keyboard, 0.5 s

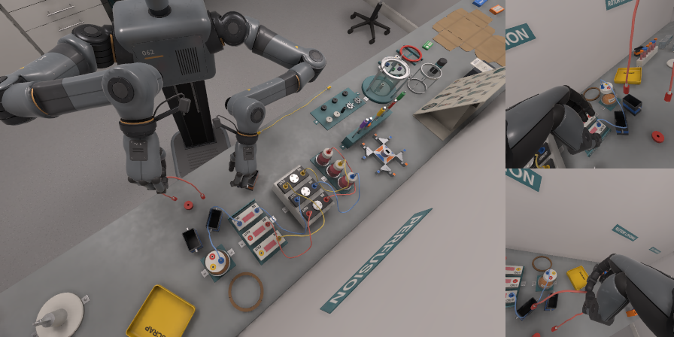R -182 541 200, 0 100 -1, 0 -1 -100, 0, tips 18 37 108, 24 50 110, 6 44 65, -13 42 58. L -21 732 290, -30 95 -8, -27 -1 96, 32, tips 17 -22 123, 26 -71 124, 6 -71 124, -13 -40 67. Base. Camera 1780, 5 92 40, 100 -6 0

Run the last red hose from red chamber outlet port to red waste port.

L> a18 f4 s5
